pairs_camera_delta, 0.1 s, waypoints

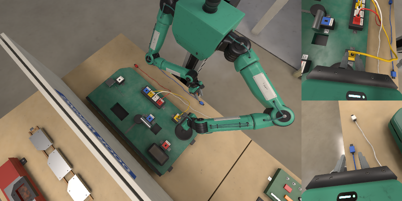R 388 -32 1153, 47 70 55, -72 66 -23, 42. L 203 123 1020, -42 -11 90, 70 -67 25, 21. Base. Camera 1145, 0 -33 -94

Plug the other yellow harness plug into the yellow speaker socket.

R: position x=+0 y=+0 z=+0 rotation rx=+0.0 ry=-0.1 rz=-0.1 | L: position x=+0 y=+0 z=+11 rotation rx=-0.4 ry=-0.4 rz=+0.2 grip=-21 | base forward=+1 left=+0 turn_left=+0.0
